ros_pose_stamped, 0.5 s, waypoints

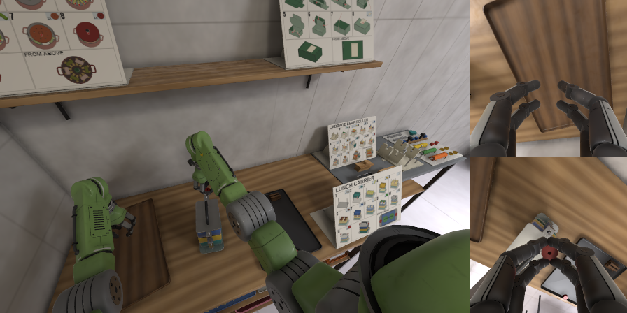R 628 -70 1074, 0 0 -100, 56 -83 0, 0, tips 19 -8 146, 18 5 146, -18 9 145, -18 -6 146. L 593 290 999, -1 0 -100, 16 99 0, 27, tips 18 21 147, 18 -21 147, -18 -22 147, -18 22 147. Base. Camera 116 -27 1689, 72 -25 -65, -32 -95 0
right_pose: {position: {x: 0.6276, y: -0.0702, z: 1.0741}, orientation: {x: -0.956, y: -0.294, z: 0.000, w: 0.001}}
right_gripper: {position: 0.0000}
right_thumb: {thumb_x: 0.0188, thumb_y: -0.0080, thumb_z: 0.1458}
right_index: {index_x: 0.0184, index_y: 0.0051, index_z: 0.1459}
right_middle: {middle_x: -0.0184, middle_y: 0.0088, middle_z: 0.1453}
right_ring: {ring_x: -0.0184, ring_y: -0.0056, ring_z: 0.1458}
left_pose: {position: {x: 0.5928, y: 0.2896, z: 0.9985}, orientation: {x: -0.082, y: -0.997, z: 0.001, w: 0.003}}
left_gripper: {position: 0.0266}
left_thumb: {thumb_x: 0.0184, thumb_y: 0.0214, thumb_z: 0.1467}
left_index: {index_x: 0.0184, index_y: -0.0212, index_z: 0.1466}
left_middle: {middle_x: -0.0184, middle_y: -0.0215, middle_z: 0.1466}
left_ring: {ring_x: -0.0184, ring_y: 0.0216, ring_z: 0.1468}
base: {forward: 0.0000, left: 0.0000, turn_left: 0.000}

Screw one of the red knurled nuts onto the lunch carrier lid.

right_pose: {position: {x: 0.6399, y: -0.0611, z: 1.0596}, orientation: {x: -0.956, y: -0.294, z: 0.000, w: 0.000}}
right_gripper: {position: 0.0005}
right_thumb: {thumb_x: 0.0188, thumb_y: -0.0052, thumb_z: 0.1447}
right_index: {index_x: 0.0184, index_y: 0.0019, index_z: 0.1447}
right_middle: {middle_x: -0.0184, middle_y: 0.0058, middle_z: 0.1441}
right_ring: {ring_x: -0.0184, ring_y: -0.0023, ring_z: 0.1445}
left_pose: {position: {x: 0.5927, y: 0.2897, z: 0.9986}, orientation: {x: -0.082, y: -0.997, z: 0.001, w: 0.003}}
left_gripper: {position: 0.0271}
left_thumb: {thumb_x: 0.0184, thumb_y: 0.0220, thumb_z: 0.1468}
left_index: {index_x: 0.0184, index_y: -0.0213, index_z: 0.1465}
left_middle: {middle_x: -0.0184, middle_y: -0.0216, middle_z: 0.1465}
left_ring: {ring_x: -0.0184, ring_y: 0.0213, ring_z: 0.1470}
base: {forward: 0.0000, left: 0.0001, turn_left: 0.000}
